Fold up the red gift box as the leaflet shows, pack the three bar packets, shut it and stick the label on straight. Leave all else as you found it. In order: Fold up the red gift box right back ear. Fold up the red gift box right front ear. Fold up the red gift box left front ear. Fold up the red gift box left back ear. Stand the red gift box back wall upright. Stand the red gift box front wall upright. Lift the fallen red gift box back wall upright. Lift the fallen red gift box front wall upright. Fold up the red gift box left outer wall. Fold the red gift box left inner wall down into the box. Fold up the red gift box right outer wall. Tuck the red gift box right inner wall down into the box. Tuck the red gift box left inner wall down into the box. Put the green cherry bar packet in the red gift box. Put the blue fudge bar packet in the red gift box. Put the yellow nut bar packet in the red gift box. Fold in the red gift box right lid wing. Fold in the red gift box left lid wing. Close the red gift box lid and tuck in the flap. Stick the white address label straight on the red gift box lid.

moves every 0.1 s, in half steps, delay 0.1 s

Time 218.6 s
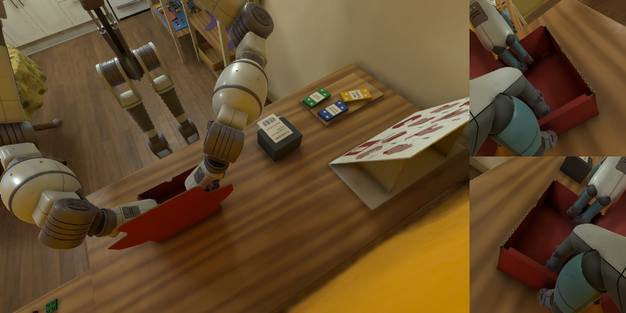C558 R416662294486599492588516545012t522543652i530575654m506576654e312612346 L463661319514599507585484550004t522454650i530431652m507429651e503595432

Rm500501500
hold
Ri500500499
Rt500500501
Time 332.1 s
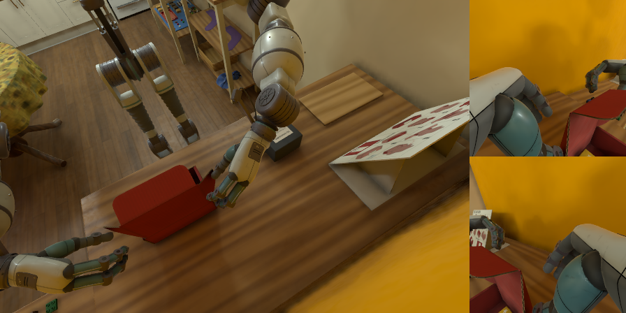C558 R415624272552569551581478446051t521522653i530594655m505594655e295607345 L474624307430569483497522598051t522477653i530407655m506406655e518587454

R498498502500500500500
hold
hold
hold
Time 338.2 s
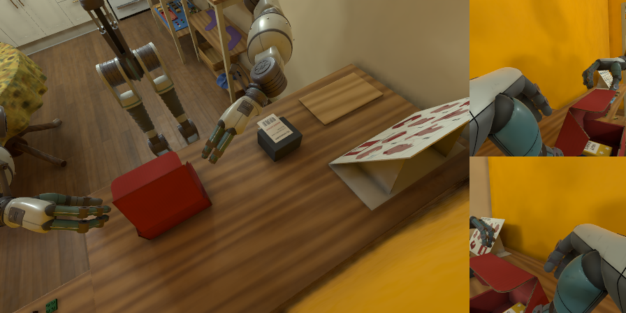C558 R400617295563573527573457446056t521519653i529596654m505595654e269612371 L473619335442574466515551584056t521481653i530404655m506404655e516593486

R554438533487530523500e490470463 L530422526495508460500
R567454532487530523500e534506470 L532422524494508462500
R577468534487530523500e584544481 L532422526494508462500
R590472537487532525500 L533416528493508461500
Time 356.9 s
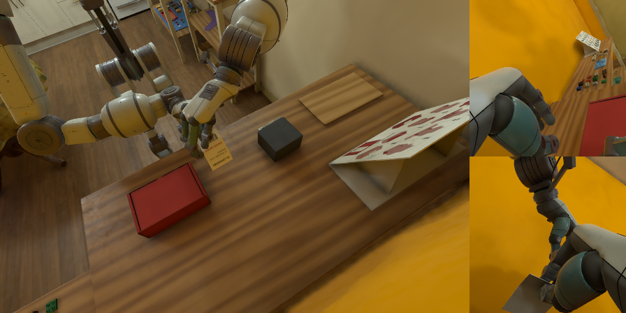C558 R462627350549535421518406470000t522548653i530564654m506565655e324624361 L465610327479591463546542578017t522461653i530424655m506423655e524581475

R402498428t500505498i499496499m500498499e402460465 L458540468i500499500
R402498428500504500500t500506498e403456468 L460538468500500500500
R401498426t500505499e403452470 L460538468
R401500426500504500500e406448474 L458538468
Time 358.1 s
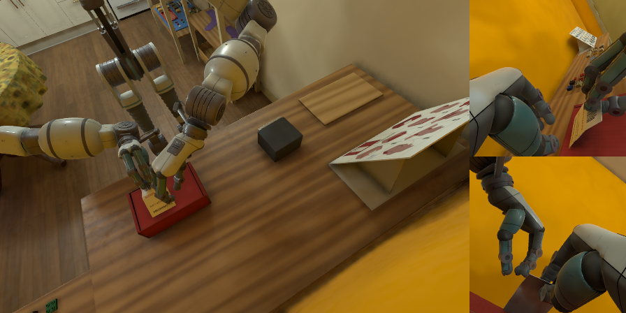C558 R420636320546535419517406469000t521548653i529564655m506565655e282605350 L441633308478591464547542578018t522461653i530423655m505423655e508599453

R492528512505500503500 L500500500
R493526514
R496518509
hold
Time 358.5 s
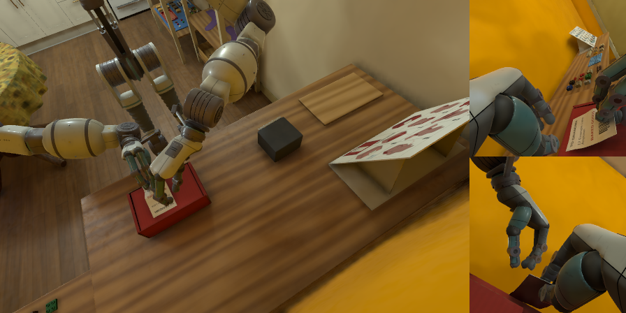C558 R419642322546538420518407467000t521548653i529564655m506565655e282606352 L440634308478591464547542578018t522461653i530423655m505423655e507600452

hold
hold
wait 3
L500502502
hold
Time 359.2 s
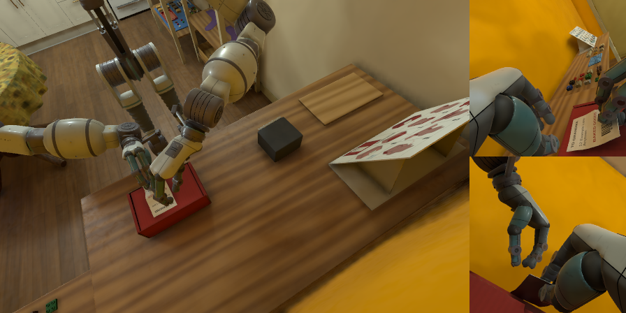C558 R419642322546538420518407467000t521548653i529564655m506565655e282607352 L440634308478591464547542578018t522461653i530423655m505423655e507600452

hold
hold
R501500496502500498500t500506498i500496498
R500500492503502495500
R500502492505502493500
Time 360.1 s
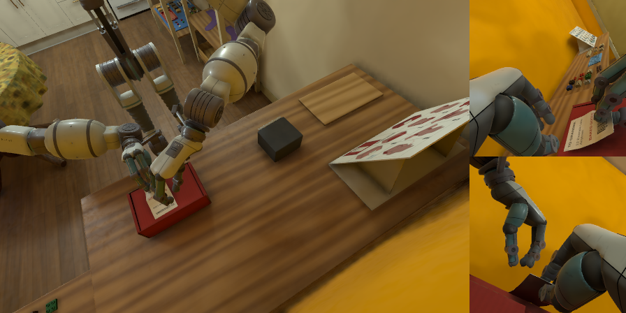C558 R419642321547538420514408464000t521548653i530564654m506565655e283607353 L440634308478591464547542578018t522461653i530423655m505423655e507600452

hold
hold
R504500501500502500500 L488506494508508492500
R507500503500506500500 L475512489519518483500
L465512483524524480500
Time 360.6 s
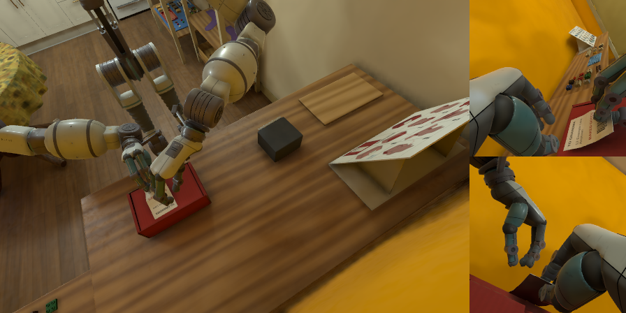C558 R419642321546538420513408464000t521548653i530564654m506565655e283608353 L440635308479592466548540578018t522461653i530423655m505423655e507600451

L467514483526526480500
L467514483524526480500
L468512485524524478500
L466514487524524478500
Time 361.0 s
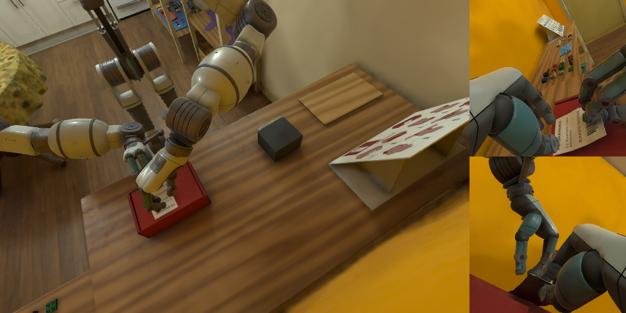C558 R420643321544538419513408464000t521548653i530564654m506565655e284609354 L433638305488598485566519573018t522461653i530423655m505423655e505593434

L468514487522522481500
L479526490515516486500
L491538496
L500540500
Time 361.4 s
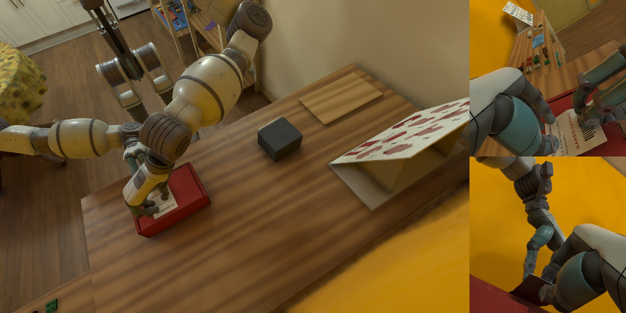C558 R420642321544538419513408464000t521548653i530564654m506565655e284609354 L428641304500600500577500564018t522461653i530423655m505423655e500588419

L502532502
L502528500
L500528500
L500528502
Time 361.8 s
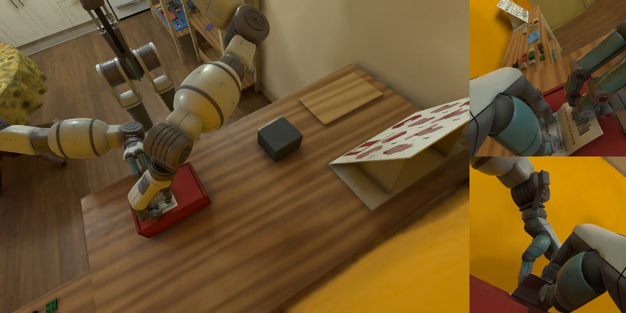C558 R420642321544538419513408464000t521548653i530564654m506565655e284609354 L428647304500600500578500563018t522462653i530423655m505423654e498590419

Rt499507498 L500528502m501499500
Rt499508497i500494498m500497498 Lt499499500
Rt499509497 Lm501498500
Li500499500
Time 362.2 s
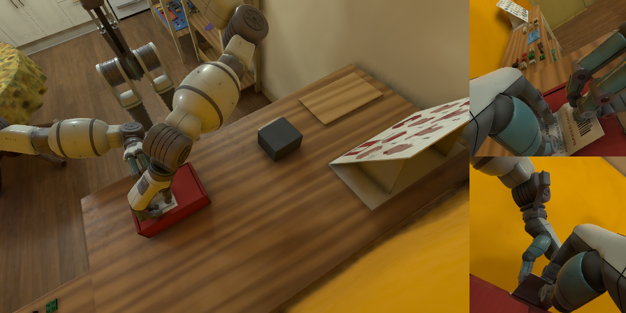C558 R420643321544538419513408463000t521548653i530564654m506565654e284609354 L428647304501600500577499563018t522462653i530423654m506424654e498590418

Rm501497499 Lm500498501
Lm499499501
Rt500504499i500497499m500498500
Rt500501500i500501500m499500500 Lt499498500
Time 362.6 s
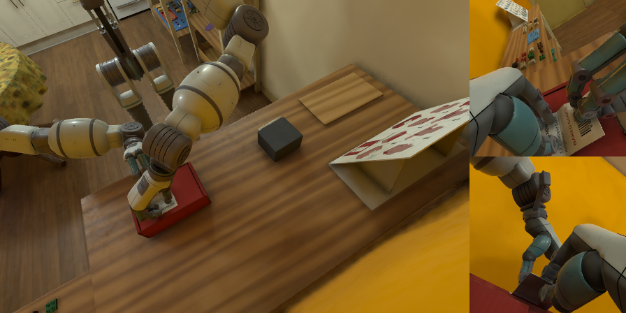C558 R420643321544538419513408463000t521548653i530564655m506565654e284609354 L428647304501600501577499563019t521462653i530423654m506423654e498590418

Rt500499500m499501499 Li501499501
Ri500501500
Rt500499500i500501500m500502500 Li500498501
Ri500502500 Lm500498501
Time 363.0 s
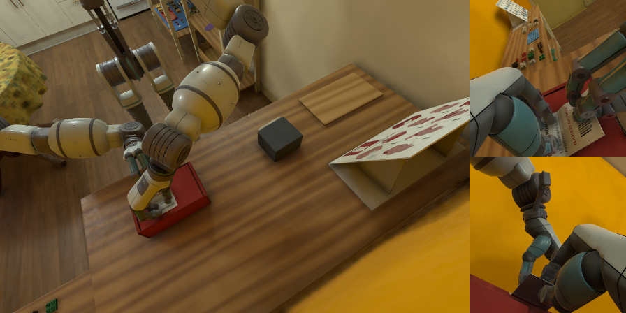C558 R419643321544538419513408464000t521547653i530565655m505565654e284609354 L428647304501600501577499563018t521462653i530424655m506423654e498590418

Rt500495499i500505500m500505500
Rt500490500i500510500m500510500 Lt499497499
Rt501489500i500509500
Rt501491500m501506500
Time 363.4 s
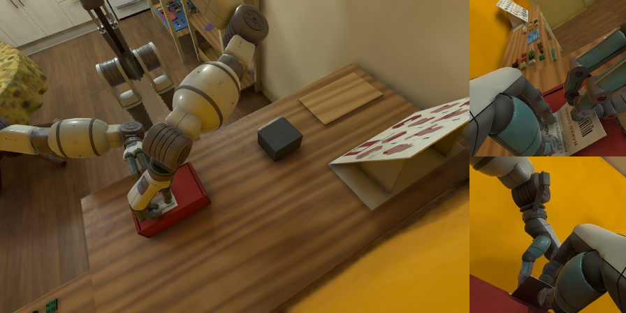C558 R419642321544538419513408464009t521541653i530571654m505571654e284609354 L428647304501600500577499563018t521462653i530423655m506423654e498590418

hold
Li500497500
hold
Li500497501
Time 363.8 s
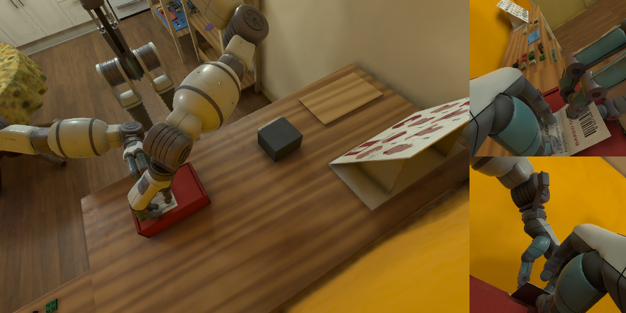C558 R419642321544538419513408464022t521534652i530576654m506577654e284609354 L428647304500600500577500563019t521462653i530423654m506423654e498591418

Rt501500501
Lt500496499i500499500m500500501
Rt501500501 Lt501492498i500503499m500502499
Lt501489497i500505498m500503499
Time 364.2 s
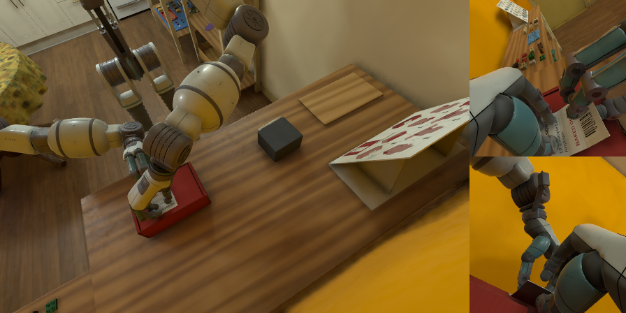C558 R419642321544538419513408464021t521535653i530576654m506577654e284609354 L428647304500600500577500563019t521462653i530423654m506423654e498591418

Rt502501500 Lt501488497i500506498
Lt501488498i500505499m500502500
Rt502502500 Lt501488498m500502500
R500502498 Lt501493498i500501500m500501500
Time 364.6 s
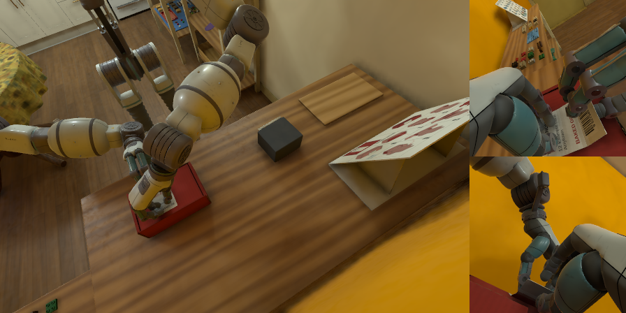C558 R420642321544538419513408464021t521535653i530576654m506577654e284609354 L428648304501600501578499563009t522456652i530429652m506426653e498590418

R497500505t501502500 Lt500498499i500499500m500499500
R492500512 Lt500501501i500497501m500499501
R491500516 Lt500502501
R489498523e493498504 Lt499503502i500496502m500498502
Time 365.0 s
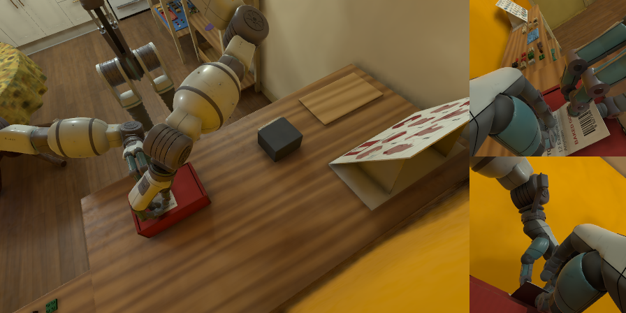C558 R419642322544538419513408464021t522535654i530576654m506577654e284609354 L428648304501600500578499563004t522453651i530430652m506427652e498591418

R484494530t500504499e489498505 Lt499504502i500496502
R482494529t499502500e487498505
R479492533t499502500e482500510 Lt499505501i500495501
R472482539e476494512 Lm500497501
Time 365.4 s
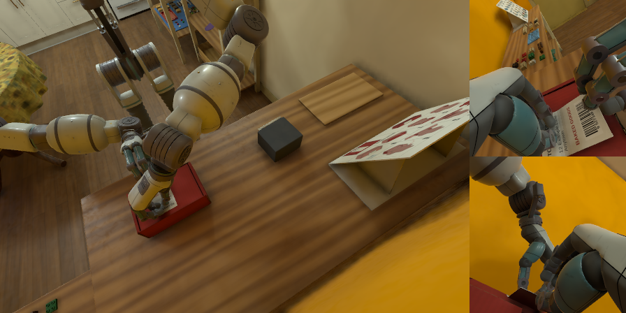C558 R416641327544538419513408464018t522538653i530576654m506577654e281609355 L428648304501600500577500563005t522453652i530429653m506427653e498591418

R452466531e456478506 Lt499505501
R430452518e436458498
R417444506e421442495 Lt499505502
R414438499e419432494
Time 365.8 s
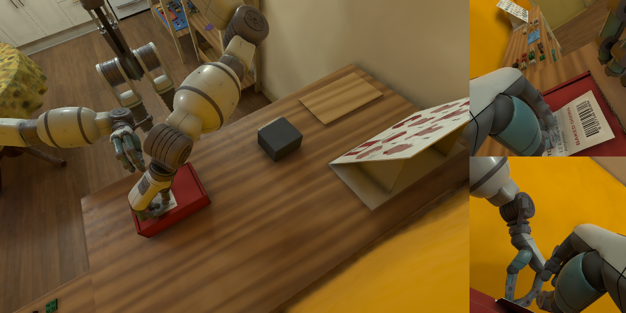C558 R407635334544538419513408463017t522539653i530576654m506577654e273604356 L428648304500600500577500563006t522454651i530428653m506427653e498591418

R413436495e419424496
R417442496e425424496
R448462497
R481486498 Lt499505501
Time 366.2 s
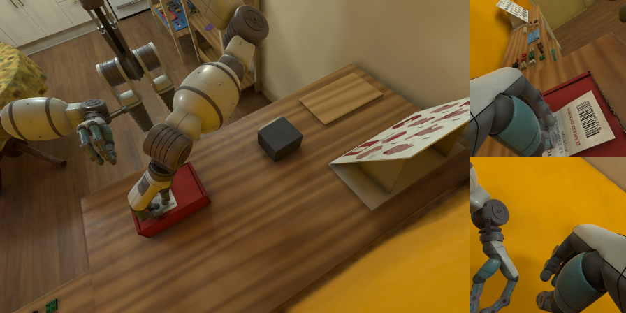C558 R389622334544539419513408463017t522539653i530576654m506577654e256589355 L428648303501600500577500563007t522454652i530427653m506426653e498591418

R501500496
hold
hold
hold
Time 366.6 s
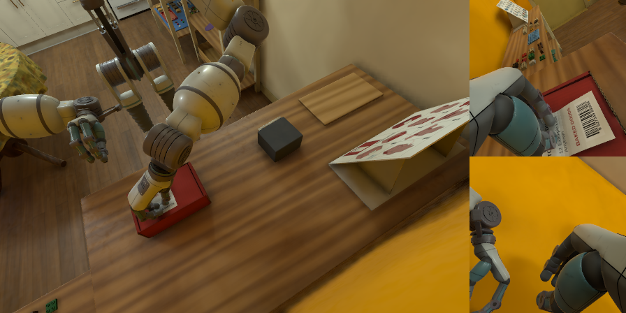C558 R386620334544538419513408463017t522539653i530576654m506577654e254587355 L428648303500600500577500563007t522454651i530427653m506426653e498591418

hold
R501504496
hold
R501504496
hold
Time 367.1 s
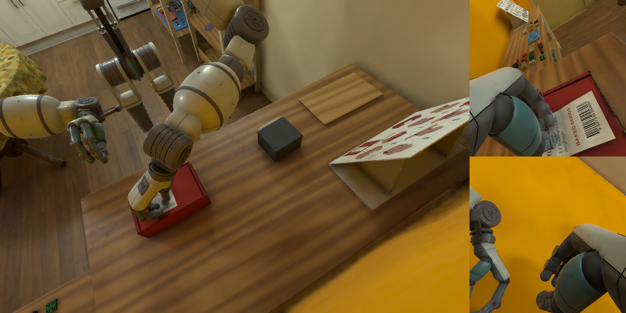C558 R386620334544538419513408464017t522539653i530576654m506577654e254587355 L428648303500600500577500563007t522454651i530427653m506426653e498591418

hold
hold
L501508504
L501492504
L501476504t499506501i500497501m500497501e511484502
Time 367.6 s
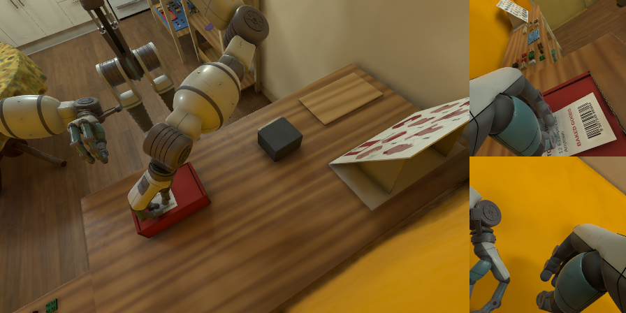C558 R386620334544538419513408463017t522539653i530576654m506577654e254587355 L428648304500600500577499563009t522456652i530426653m506426653e498591418

L497464507t500503501i500498501
L487476523t500503501i500498501
L477500542
L477518542
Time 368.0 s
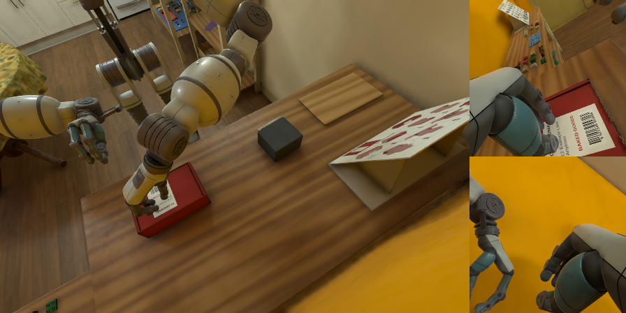C558 R387620333544538419513408464017t522539653i530576654m506577654e254587355 L426642307500600500577500563018t521461653i530423655m506423654e501588419

L486520528
L493528514
L497528505
L498528500
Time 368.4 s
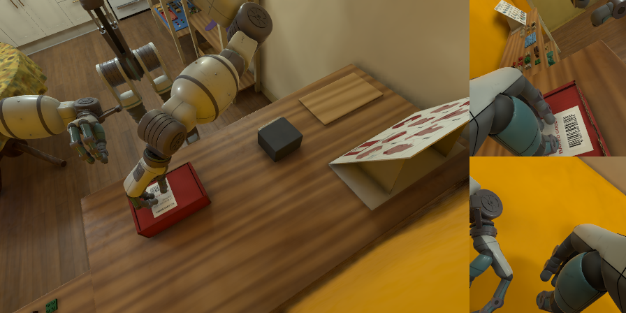C558 R387620333544538419513408464017t522539653i530576654m506577654e254587355 L424646312500600500577500563018t521462653i530423655m506423654e501591423

L498528500
L500522502
L500520502
L500506502t500499500
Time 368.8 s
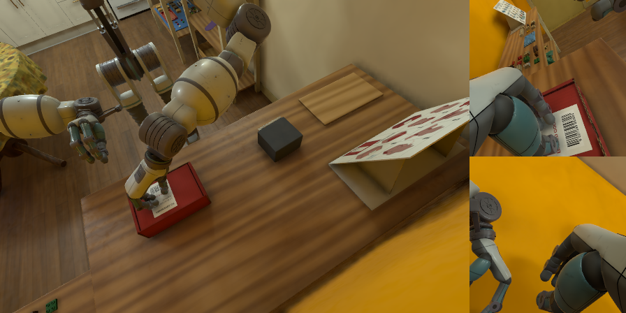C558 R386620334544538419513408464017t522539653i530576654m506577654e254587355 L424648311500600500577500563019t521462653i530423655m506423654e500592423

L500492502
L500476502
L499464504
L487476523
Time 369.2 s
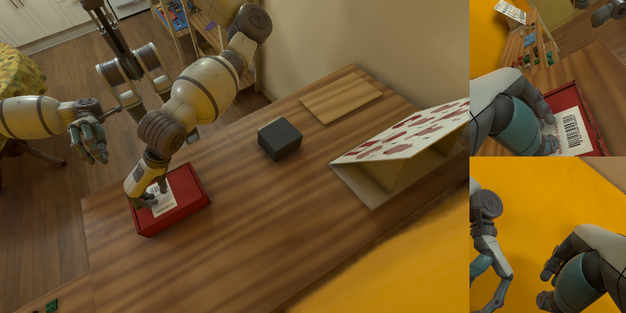C558 R387620333544538419513408463017t522539653i530576654m506577654e254587355 L424645312500600500577499563018t521461653i530423655m506423654e501592423

L475496543
L474514547
L481520535
L490526519
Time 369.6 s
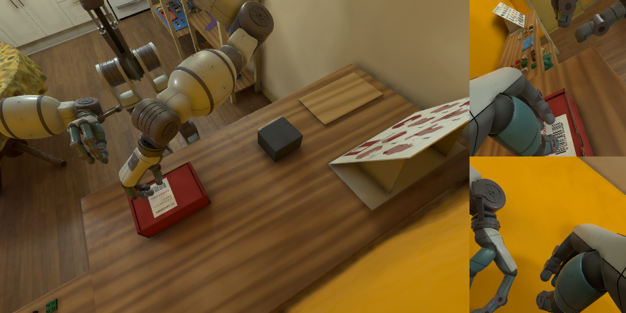C558 R386620334544538419513408464017t522539653i530576654m506577654e254587355 L420644319501600500577500563018t521461653i530423655m506423654e502592427

L495528507e499506504
L500528500
L500528500
L500522500
